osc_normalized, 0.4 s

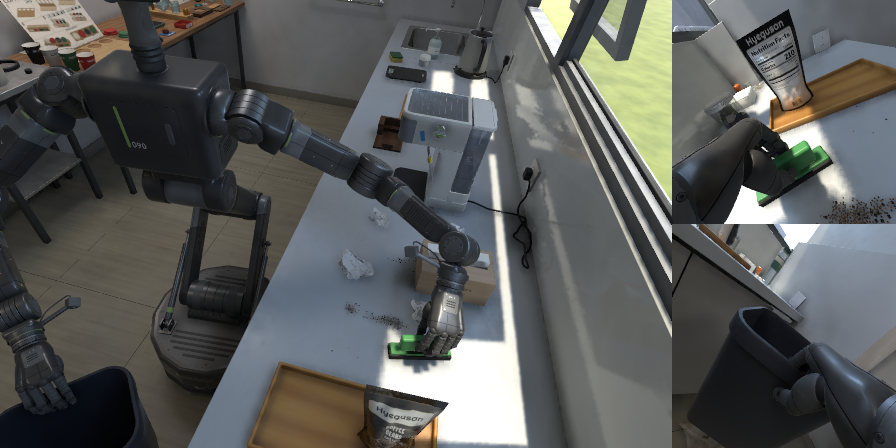R 542 -64 705, 32 34 -89, 60 65 47, 0, tips 16 37 124, 22 54 125, 6 52 125, -12 51 121, -27 61 108. L 351 685 850, 16 -20 -97, -99 -6 -15, 12, tips 16 -31 124, 21 -59 126, 4 -58 125, -12 -57 122, -28 -56 110. Base. Camera 797 510 1583, -73 -6 -68, -14 99 7

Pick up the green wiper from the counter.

[0.000, 0.000, 0.000, 0.000, 0.000, 0.000, 1.00, 0.000, 0.000, 0.000, 0.000, -0.009, -0.006, 0.000, 0.000, 0.000, 0.000, 0.000, 0.000, 0.000, 0.000, 0.000, 0.003, -0.002, 0.213, 0.000, 0.000, 0.000, 1.00, 0.000, 0.000, 0.000, 0.003, 0.007, -0.005, 0.000, 0.000, 0.000, 0.000, 0.000, 0.000, 0.000, -0.009, -0.003, 0.000, 0.000, 0.000]
